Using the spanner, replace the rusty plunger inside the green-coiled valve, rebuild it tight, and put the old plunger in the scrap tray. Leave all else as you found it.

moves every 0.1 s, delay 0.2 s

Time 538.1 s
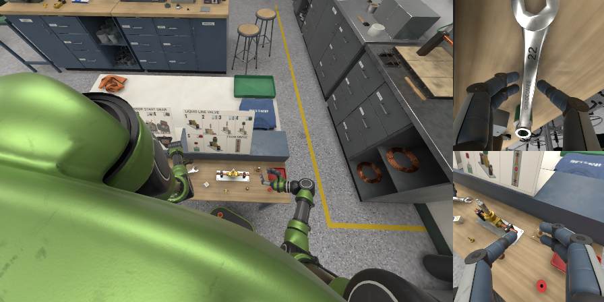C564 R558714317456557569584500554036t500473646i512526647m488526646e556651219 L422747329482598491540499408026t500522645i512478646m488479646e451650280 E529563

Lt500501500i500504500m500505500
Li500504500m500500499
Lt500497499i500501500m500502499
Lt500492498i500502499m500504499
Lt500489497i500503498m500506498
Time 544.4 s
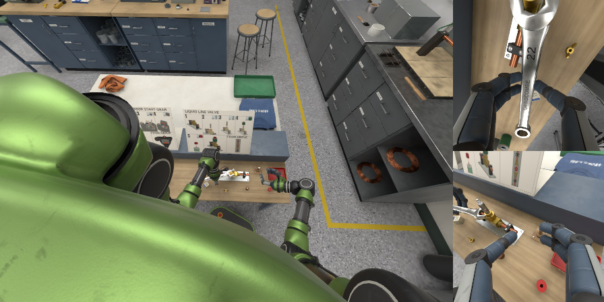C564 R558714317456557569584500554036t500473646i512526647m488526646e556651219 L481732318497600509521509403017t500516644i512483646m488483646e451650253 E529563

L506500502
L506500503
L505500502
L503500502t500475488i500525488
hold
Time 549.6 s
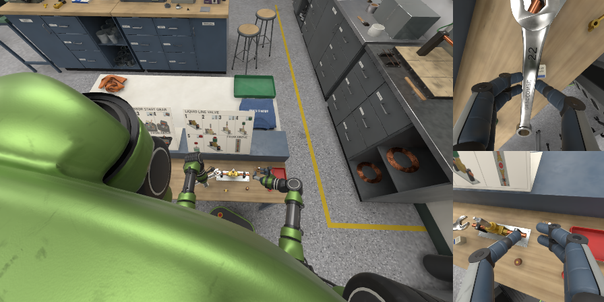C564 R547713320475572565596513523025t500479645i512521646m488522646e552651209 L460732315495599511543512411017t500518645i512484645m488484646e457648243 E529563

R476497505486520504500 L473498507
R476497505486520503500
R476496504486519503500
R476496504486519503500
R476496504486520504500
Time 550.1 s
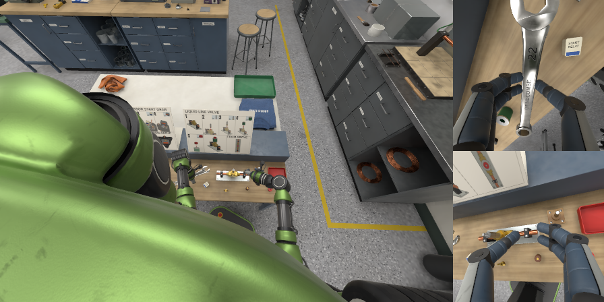C564 R537712322489583554598519491027t500477645i512522647m488522647e553651206 L443732320493599514542516411017t500518645i512484645m488484646e462649248 E529563

R476496505487520504500 L500499499
R476497505487520504500
R476497505486520503500
R477497505486520503500
R477497505486520503500
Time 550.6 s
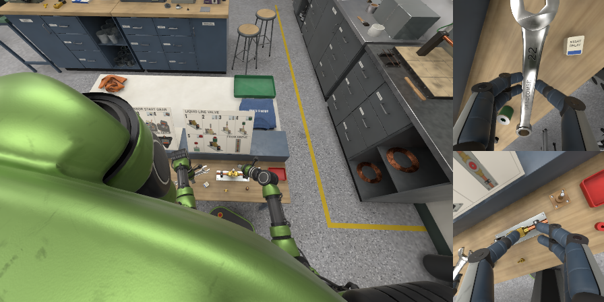C564 R528712324498592538590518460027t500477645i512522647m488522647e554651211 L443732320492599514542516411017t500518645i512484645m488484646e462649248 E529563

R477497505486520504500
R477497505486520504500
R477498505486520503500
R477500505486519503500
R480507504488517503500
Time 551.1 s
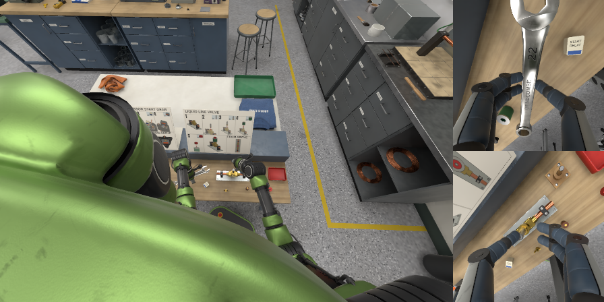C564 R518711326502598518573511433027t500477645i512522647m488522647e552651221 L443732320492599514542516411017t500518645i512484645m488484646e462649248 E529563

R484516503490514502500
R490526501493509501500
R495530500
R499527499499502501500
R500521498
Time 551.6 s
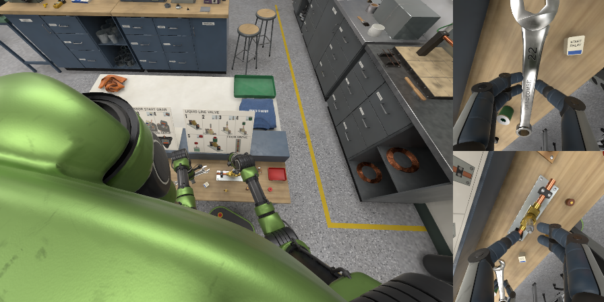C564 R510715328501600501556500417027t500477645i512522647m488522647e548649231 L443732320492599514542516411017t500518645i512484645m488484646e462649248 E529563

R501512498
hold
hold
Rt500504500i500495500m500496500
Rt500508500i500492500m500492500
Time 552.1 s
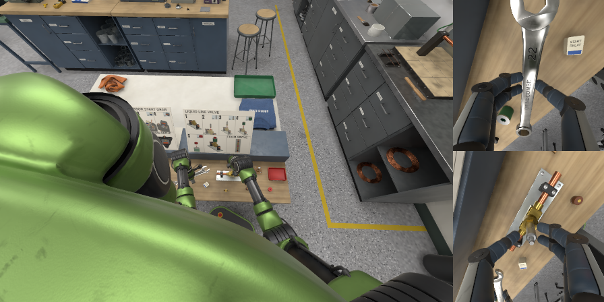C564 R510724328500600500555500416027t500477645i512522647m488522647e547649233 L443732320492599514542516411017t500518645i512484645m488484646e462649248 E529563

Rt500504499i500496499m500497499
Rt500502500i500497500m500497500
Rt500505500i500495500m500495500
Rt500504500m500496500
Rt500504500i500495500m500495500
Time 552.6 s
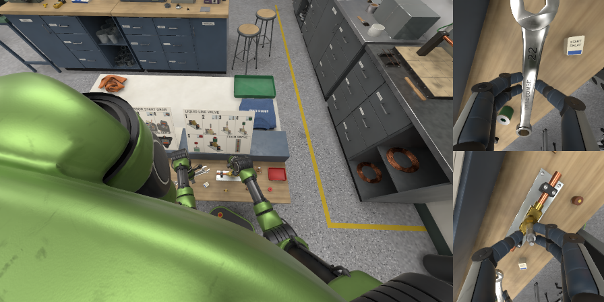C564 R510724328500600500555500416017t500483645i512516646m488517646e547649233 L443732320492599514542516411017t500518645i512484645m488484646e462649248 E529563

Rt500502499i500497499m500498499
Rt500506497i500494497m500495498
Rt500507496i500493496m500494497
Rt500508497i500492497m500493498
Rm500493498
hold
R500499499
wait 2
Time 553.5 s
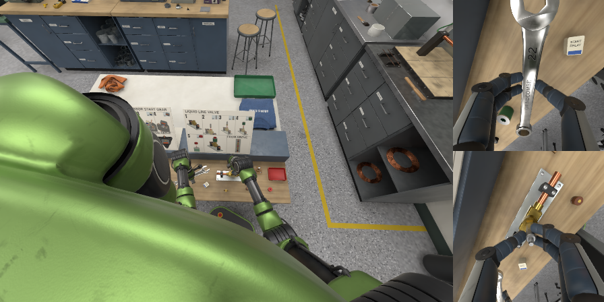C564 R510724328500600500555500416006t500489644i512512646m488512646e547649233 L443732320492599514542516411017t500518645i512484645m488484646e462649248 E529563

R500499499500482500500t500508497i500492497m500492497
R499499498500463500500i500491497
R499499498500446500500t500509496
R499499498501437500500t500511495i500491496m500491496
R499499498501432501500t500512495i500490496m500491496
R500499498500429501500t500513494i500489496m500490496 Lt500471485i500521491
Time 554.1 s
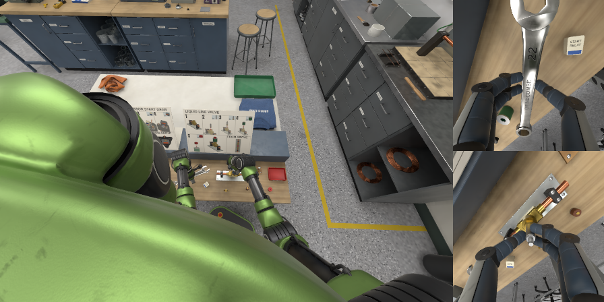C564 R510724327501600499579499438006t500488644i512511646m488511646e547648236 L443732320492599514542516411017t500518645i512484645m488484646e462649248 E529563

R500499498500428501500
R500499498499427501500
R501499498499428501500i500490496
R501499499499428500500
R501498499499428500500
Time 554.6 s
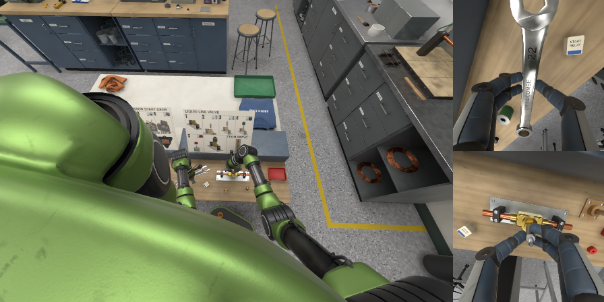C564 R510724327501600501594499533005t500489644i512510646m488511646e545643252 L443732320492599514542516411017t500518645i512484645m488484646e462649248 E529563

R501498499499428499500
R501498499498441499500t500507497i500495498m500495498
R501498499498463499500t500501500i500501500m500501500
R500499500499496500500t500499500i500502500m500502500
R499499500500529500500t500498500i500503500m500503500
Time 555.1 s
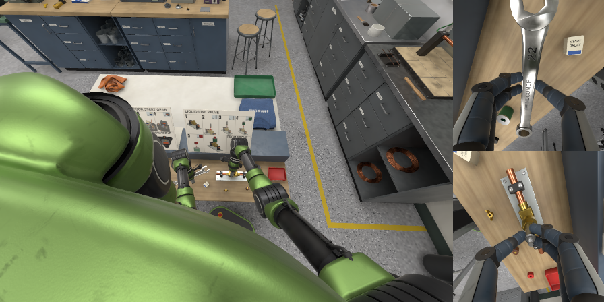C564 R510724326500600501522499597005t500488644i512510646m488510646e537632268 L443732320492599514542516411017t500518645i512484645m488484646e462649248 E529563

R499499500501553499500t500497500i500504500m500504500
R499499499500566499500t500494500i500508500m500506500
R500499499500570500500t500493500m500507500
R500499499500571501500t500495500m500505500
R500499499500572501500m500503501
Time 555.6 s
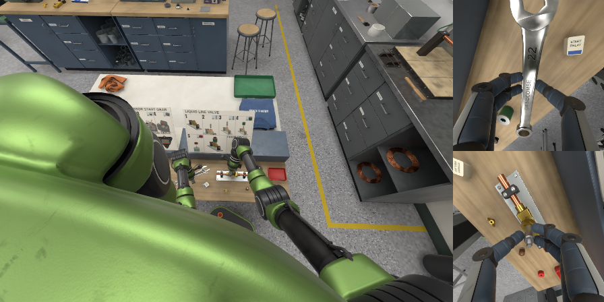C564 R510724327501600501555499584014t500484645i512515646m488515646e540635263 L443732320492599514542516411017t500518645i512484645m488484646e462649248 E529563

R500499499500572501500t500500501
R500500499501572501500
R501500499501572501500
R501499499502570501500t500505500i500496501m500495500
R501499500502566500500t500506500
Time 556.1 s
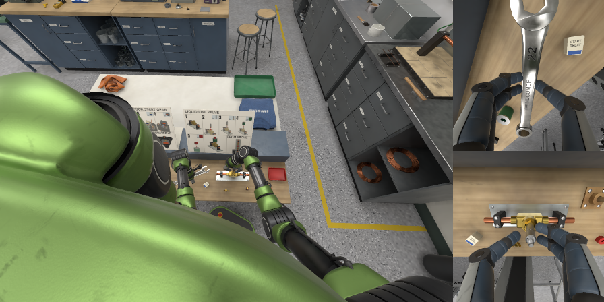C564 R510724327501600499600499496024t500479645i512519646m488520647e546645246 L443732320492599514542516411017t500518645i512484645m488484646e462649248 E529563

R500499500502558500500i500496500m500494500
R500499501502539500500t500505500i500494500m500494500
Rt500501500i500498500m500499500
R500499500502507500500t500509496i500492497m500493497
Rt500517492i500487494m500487494
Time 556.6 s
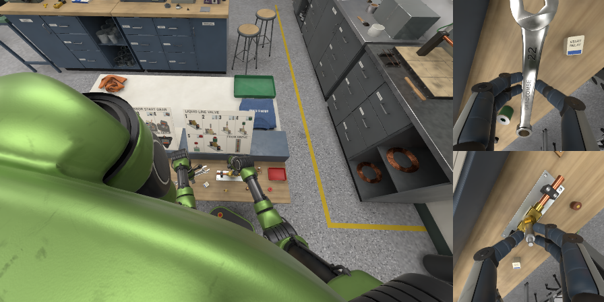C564 R510724328500600499560499420013t500485646i512515647m488515647e547648234 L443732320492599514542516411017t500518645i512484645m488484646e462649248 E529563

Rt500520490i500483493m500483493
Rm500484493
R500499498500488500500
R500499498500470500500t500516492i500487495
R499499497500454500500t500515492m500486494
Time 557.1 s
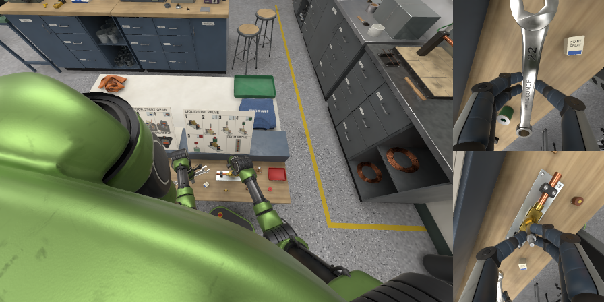C564 R510724328500600500555500416004t500490644i512511646m488512646e547649233 L443732320492599514542516411017t500518645i512484645m488484646e462649248 E529563

R499499497500441500500i500488495
R500498497500434501500
R500498497500429501500t500515493i500490495m500487495
R500498498500428501500
R500498498499428501500 Lt500471484m500523489
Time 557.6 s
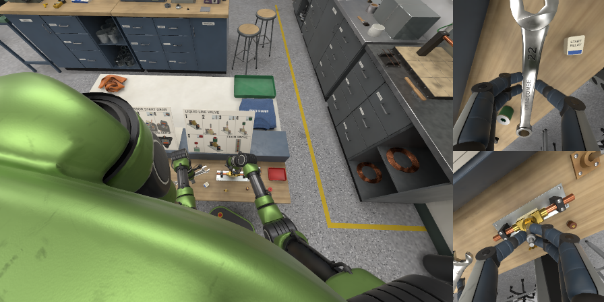C564 R510724327502600500593498464004t500490644i512510646m488512646e547647240 L443732320492599514542516411017t500518645i512484645m488484646e462649248 E529563

R501498498499428501500
R502498498499428501500
R502498499499427501500
R502498499499427500500
R502498499499433499500t500512495i500493497m500491496
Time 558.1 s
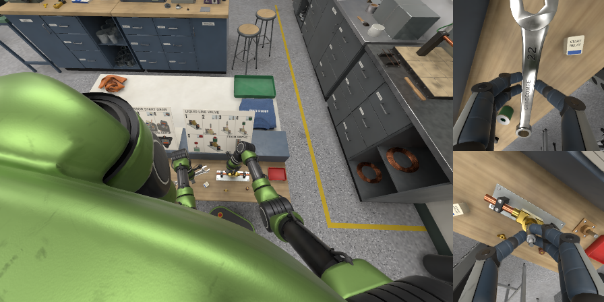C564 R510724327501600501578499562004t500490644i512510645m488511646e543639258 L443732320492599514542516411017t500517645i512483646m488484646e462649248 E529563

R501498500499454499500t500503498i500498499m500497499
R501498500499482499500t500499500i500501500m500501500
R500498500499517500500t500498500i500502500m500502500
R499499500500545500500t500498500i500504500m500504500
R499499500500562500500t500497500i500506500m500505500
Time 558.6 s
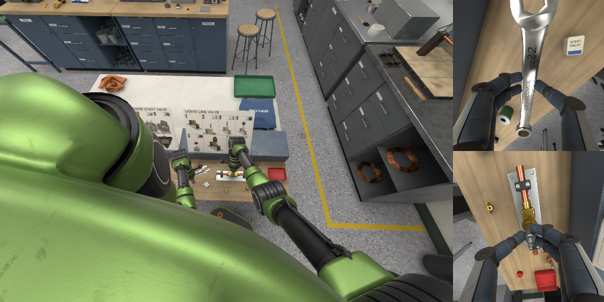C564 R510724326500600500511500599007t500487644i512510645m488512646e536631269 L443732320492599514542516411017t500517645i512483646m488484646e462649248 E529563

R499499499500569500500t500494500i500507501m500507500
R500499499500571501500t500493500i500506501
R500499498500571501500t500496501i500504501m500503501
R500499499500571501500
R500499499500571501500
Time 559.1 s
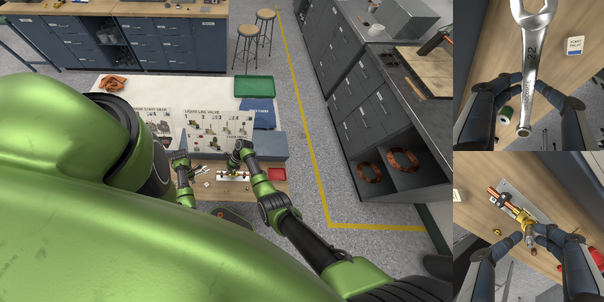C564 R510724327501600500579499561020t500481644i512517646m488519646e543639258 L443732320492599514542516411017t500517645i512483646m488484646e462649248 E529563

R500499499501572501500
R501499499501571501500t500504500i500496500m500495499
R501499500502567500500t500505500m500494499
R501499500502563500500m500495500
R500499501502547500500t500505500i500496500m500496500
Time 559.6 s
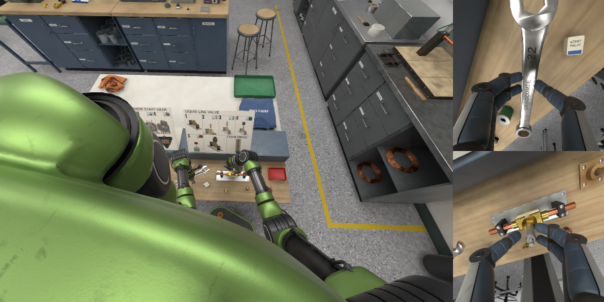C564 R510724327501600498593499463022t500480645i512519646m488519647e547647240 L443732320492599514542516411017t500517645i512483646m488484646e462649248 E529563

R499499500502527500500t500505500i500496500m500496500
R499499500502511500500i500496500
R500500499t500503499i500498499m500497499
Rt500509495i500492496m500492496
Rt500512494i500490496m500489496
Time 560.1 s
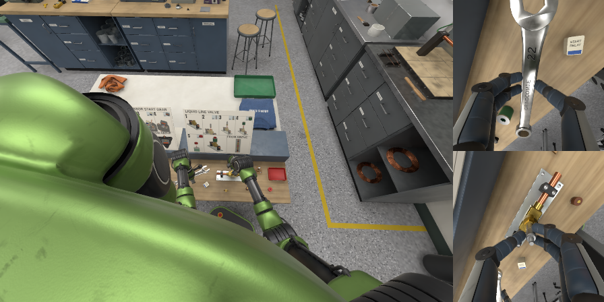C564 R510724328500600499555500417009t500487645i512514647m488513647e547649234 L443732320492599514542516411017t500517645i512483646m488484646e462649248 E529563

R500500499500495500500t500508496i500493497m500492497
R500499498500478500500t500510496i500491497m500491497
R500499498500460500500t500511495i500490496m500490496
R500499498500445500500t500513494i500489496m500488495
R499499498501436500500t500515493i500488496m500487495
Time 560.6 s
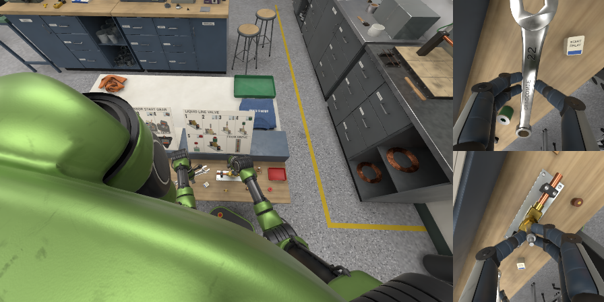C564 R510724328500600500561500421006t500489644i512512646m488512646e547649234 L443732320492599514542516411017t500517645i512483646m488484646e462649248 E529563

R500499498501431501500t500517491i500488495m500486494
R500499498500429501500i500488495
R500498498499428501500
R501498498499427501500t500516492
R501498499499427501500
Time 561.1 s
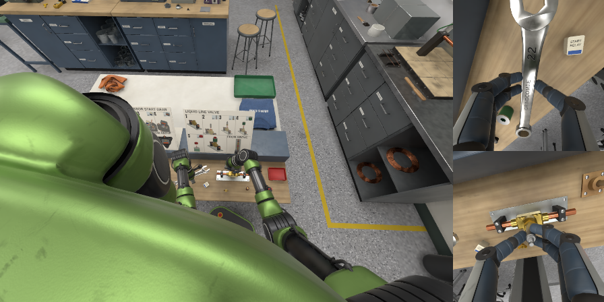C564 R510724327502600501600498496004t500490644i512511645m488511646e546645245 L443732320492599514542516411017t500517645i512483646m488484646e462649248 E529563

R502498499499427501500
R502498499499428500500
R502498499499429500500t500515493i500491496m500488495
R501498500499445500500t500507497i500496498m500495498
Rt500499500i500501500m500501500
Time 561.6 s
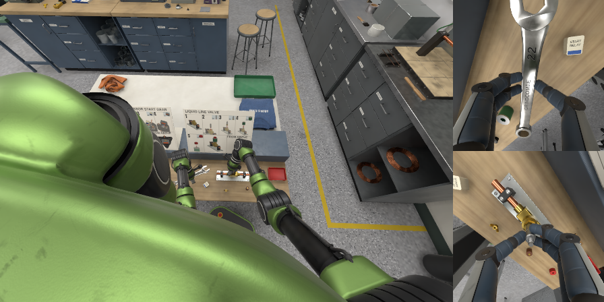C564 R510724326500600501553499585004t500489644i512510645m488510645e540636263 L443732320492599514542516411017t500517645i512483646m488484646e462649248 E529563

R500498500499503499500t500499500i500502500m500502500
R499499500500535499500t500498500i500503500m500503500
R499499500500557499500t500497500i500504500m500504500
R499499500500567500500t500495500i500506500m500507500
R499499499500570501500t500494501i500506501m500507501
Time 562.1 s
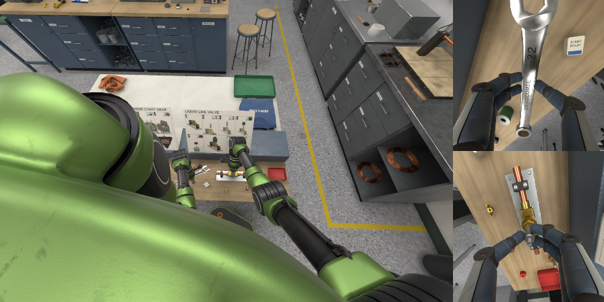C564 R510724326500600500524500597009t500486644i512512645m488512646e537632267 L443732320492599514542516411017t500517645i512483646m488484646e462649248 E529563

R500499498500571501500i500505501m500505501
R500499498500572501500
R500499499500572501500i500502501
R500499499501572501500
R500499500501571501500t500502500i500499500m500499500
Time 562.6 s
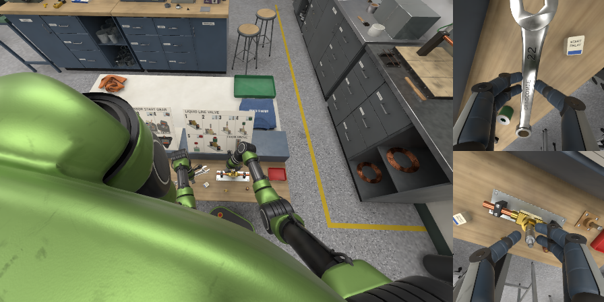C564 R510724327501600500595499532023t500479645i512519646m488519646e545642252 L443732320492599514542516411017t500517645i512483646m488484646e462649248 E529563

R501499500502569501500t500505500i500495500m500495500
R501499500502565500500
R500499500502554500500t500505500i500495500m500495500
R500499500502535500500t500505500i500495500m500495500
Rt500502500i500499500m500499500
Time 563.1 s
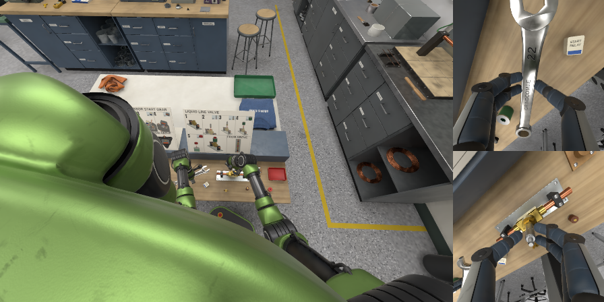C564 R510724327501600498577498437017t500483645i512516647m488516647e547648236 L443732320492599514542516411017t500517645i512483646m488484646e462649248 E529563

Rt500510496i500492497m500492497
R500500499t500518490i500485493m500485493
Rt500519489i500483492m500484492
R500499499501499500500t500517491i500485494m500485494
R500498498500485500500t500519490i500483493m500483493
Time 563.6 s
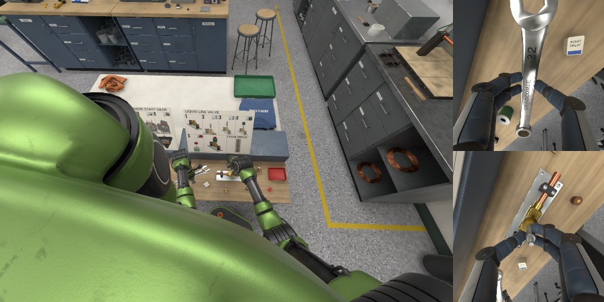C564 R510724328500600500555500416006t500489644i512512646m488512646e547649233 L443732320492599514542516411017t500517645i512483646m488484646e462649248 E529563

R500498498500467500500t500520489i500482492m500482492
R499498498500451500500i500483492
R499498498501439501500t500519490i500484493m500484493
R500498498501432501500
R500498498500429501500
